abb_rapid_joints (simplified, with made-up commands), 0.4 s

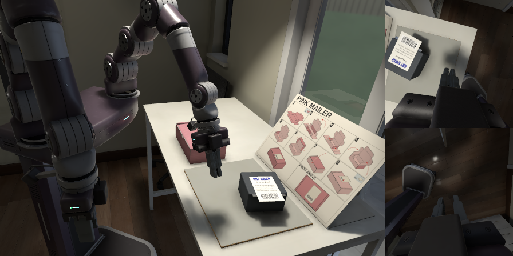R joints 30 28 -3 130 0 25 -60, 335 -350 983, 0 0 -100, 50 -87 0, 24. L joints -25 46 -7 104 13 16 -35, 519 -42 976, 30 -21 -93, -73 -68 -8, 3. Torso joints 745. Base. Camera 662 -644 1433, -30 83 -46, 93 36 4
T_ROB_R: MoveAbsJ [30.2,27.7,-2.9,130.3,-0.4,25.0,-59.9], v10, fine, tool0;
T_ROB_R: g_MoveTo 24.0;
T_ROB_L: MoveAbsJ [-25.1,45.8,-6.9,104.2,13.3,16.0,-34.5], v10, fine, tool0;
T_ROB_L: g_MoveTo 3.2;
Set_torso [745.1];
Set_base [0.0,0.0,0.0];

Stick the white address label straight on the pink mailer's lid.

T_ROB_L: MoveAbsJ [-27.5,49.2,-5.1,100.4,25.5,-4.1,-15.3], v200, fine, tool0;
T_ROB_L: g_MoveTo 8.3;
Set_base [-0.1,-0.1,0.0];
